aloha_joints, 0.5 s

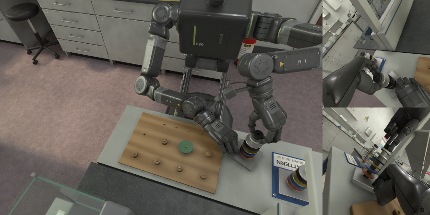R joints 54 8 -56 95 25 -36 16, 550 170 824, 39 50 -77, 47 62 63, 0, tips 21 44 80, 17 47 124, 6 43 74, -10 40 66, -22 39 60. L joints 122 38 -98 104 72 -105 109, 539 213 953, 0 0 -100, -66 -75 0, 25, tips 15 -27 124, 24 -66 125, 6 -67 125, -10 -41 64, -21 -39 58. Torso joints 173. Base. Camera 925 40 1513, -58 -21 -78, -28 96 -5
[2.123, 0.668, -1.717, 1.823, 1.265, -1.825, 1.902, 0.26, 0.015, -0.027, 0.124, 0.024, -0.066, 0.125, 0.006, -0.067, 0.125, -0.010, -0.041, 0.064, -0.021, -0.039, 0.058, 0.939, 0.138, -0.977, 1.653, 0.444, -0.631, 0.276, 0.00, 0.021, 0.044, 0.080, 0.017, 0.047, 0.124, 0.006, 0.043, 0.074, -0.010, 0.040, 0.066, -0.022, 0.039, 0.060, 0.173, 0.000, 0.000, 0.000]

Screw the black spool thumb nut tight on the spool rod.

[2.085, 0.920, -1.646, 1.945, 1.266, -1.368, 1.093, 0.10, 0.017, -0.043, 0.119, 0.023, -0.058, 0.124, 0.006, -0.060, 0.122, -0.010, -0.040, 0.059, -0.020, -0.039, 0.055, 0.929, 0.140, -0.989, 1.632, 0.445, -0.628, 0.271, 0.00, 0.022, 0.044, 0.080, 0.019, 0.035, 0.119, 0.006, 0.043, 0.074, -0.010, 0.040, 0.066, -0.022, 0.039, 0.060, 0.173, 0.000, 0.000, 0.000]
